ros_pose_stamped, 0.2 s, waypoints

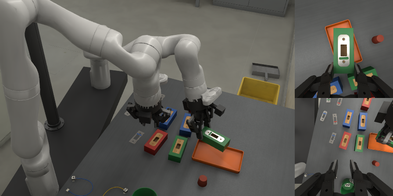R 420 -215 207, 0 31 -95, 100 -1 -1, 31. L 591 -106 96, 28 -14 -95, -47 -88 0, 44. Camera 553 -933 905, -15 76 -64, 98 20 1
right_pose: {position: {x: 0.4196, y: -0.2150, z: 0.2069}, orientation: {x: -0.701, y: -0.695, z: -0.109, w: 0.112}}
right_gripper: {position: 0.0311}
left_pose: {position: {x: 0.5913, y: -0.1061, z: 0.0959}, orientation: {x: 0.958, y: -0.237, z: 0.154, w: 0.036}}
left_gripper: {position: 0.0441}

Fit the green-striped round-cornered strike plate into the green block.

right_pose: {position: {x: 0.4197, y: -0.2146, z: 0.2068}, orientation: {x: -0.701, y: -0.696, z: -0.109, w: 0.112}}
left_pose: {position: {x: 0.6056, y: -0.1215, z: 0.0726}, orientation: {x: 0.966, y: -0.204, z: 0.157, w: 0.035}}
left_gripper: {position: 0.0347}
